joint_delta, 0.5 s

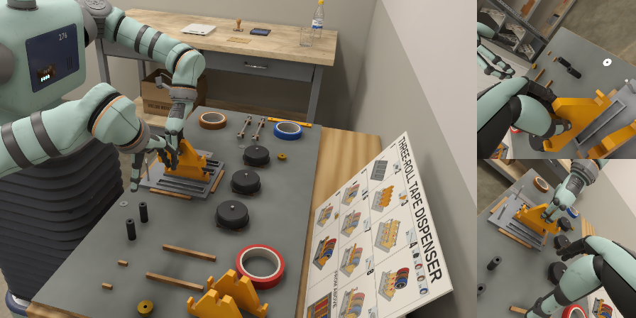R joints 50 69 -28 104 127 -88 -8, 482 -245 190, 0 0 -100, 32 95 0, 81, tips 13 -10 103, 18 89 104, 3 90 105. L joints 73 22 -50 92 99 -95 14, 463 -68 150, 8 15 -99, -4 99 14, 9, tips 13 -29 105, 20 -50 106, 6 -50 106. Torso joints 237. Base. Camera 775 -786 621, -18 82 -54, 97 25 5

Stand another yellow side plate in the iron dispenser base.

Rt500500500i500500500m500500500 L448481480479450539440491t501486495i499507498m499508497 B500500500
